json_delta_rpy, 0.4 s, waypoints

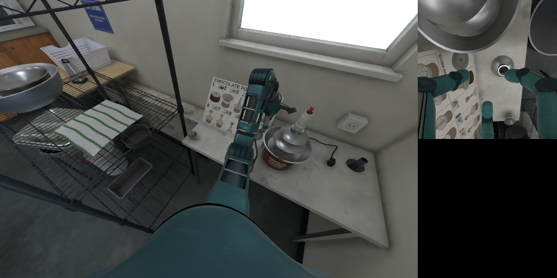R 566 -238 230, 1 -2 -100, -42 91 -2, 61, tips 0 -39 152, 33 19 152, -34 20 152. Base. Head 0 51. Camera 106 0 688, 63 0 -78, 0 -100 0

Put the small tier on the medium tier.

{"arm": {"position": {"x": -15.5, "y": 79.4, "z": -131.9}, "rotation": {"roll": 1.0, "pitch": 0.6, "yaw": 3.2}, "thumb": {"thumb_x": 0.0, "thumb_y": -0.1, "thumb_z": 0.0}, "index": {"index_x": -0.4, "index_y": -0.1, "index_z": 0.0}, "middle": {"middle_x": -0.2, "middle_y": -0.1, "middle_z": -0.1}}}
